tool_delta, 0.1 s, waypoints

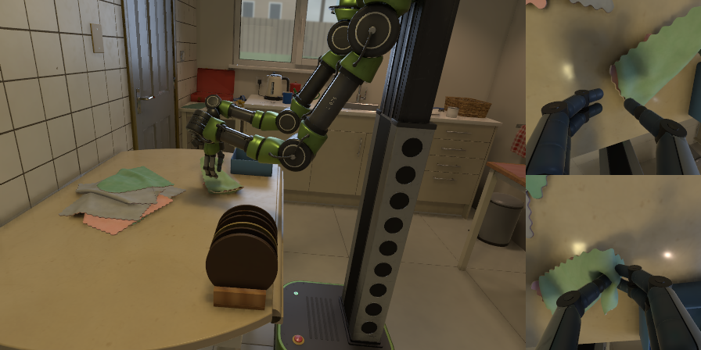R -207 472 1386, 0 100 1, 7 -1 100, 0, tips 0 -7 146, 12 10 147, -12 9 147. L -152 452 1170, 8 98 18, 34 -20 92, 29, tips 0 23 145, 12 -22 146, -12 -22 147. Base. Camera 1342, 2 36 93, 100 -6 0

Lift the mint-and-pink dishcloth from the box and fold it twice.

R500499500t500525486i500482491m500479490 L518526544490499509501t500501500i500500500m500499500 B501500500
